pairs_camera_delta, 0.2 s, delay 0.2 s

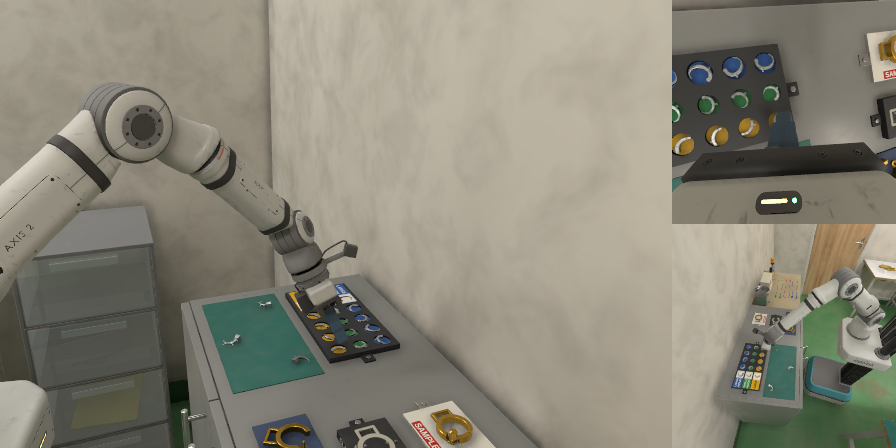R 9 214 1048, 41 89 21, 24 11 -96, 0. Base. Camera 599, 2 -94 -34

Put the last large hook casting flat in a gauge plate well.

position x=-15 y=-34 z=-10 rotation rx=+5.0 ry=-0.9 rz=-0.9 grip=+47
